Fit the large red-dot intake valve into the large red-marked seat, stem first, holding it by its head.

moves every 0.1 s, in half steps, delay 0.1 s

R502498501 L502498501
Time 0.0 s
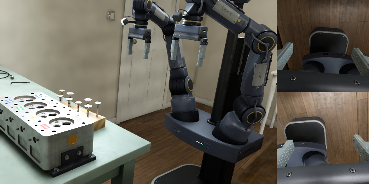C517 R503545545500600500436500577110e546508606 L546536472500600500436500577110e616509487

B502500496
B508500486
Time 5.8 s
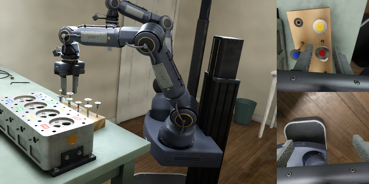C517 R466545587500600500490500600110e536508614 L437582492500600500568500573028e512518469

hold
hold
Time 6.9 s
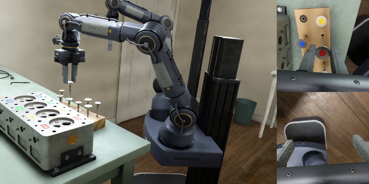C517 R466545587500600500490500600110e536508614 L437566492500600500563500578027e512517471

L505428488500464500500
L508436473500464498500
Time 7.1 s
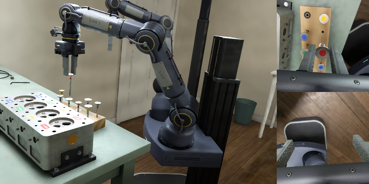C517 R466545587500600500491500600110e536508614 L437558491500600500552500586027e512517473

L511456454500462498500
L515476436500462500500
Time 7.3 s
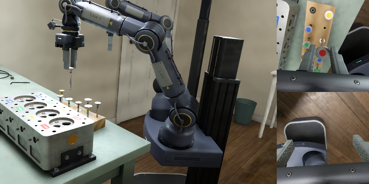C517 R466545587500600500490500600110e536508614 L438553487500600500540500592027e512517473

L518490425500462500500
L518496425500462500500
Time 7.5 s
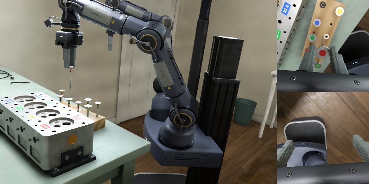C517 R466545587500600500490500600110e536508614 L440552479500600500526500596027e515516470

L516500426498462500500
L516500426498462500500
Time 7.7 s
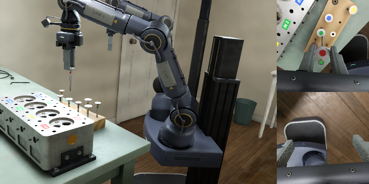C517 R466545587500600500490500600110e536508614 L442552471500600500513500599027e517515468

L518498423500462500500
L518498425500462500500
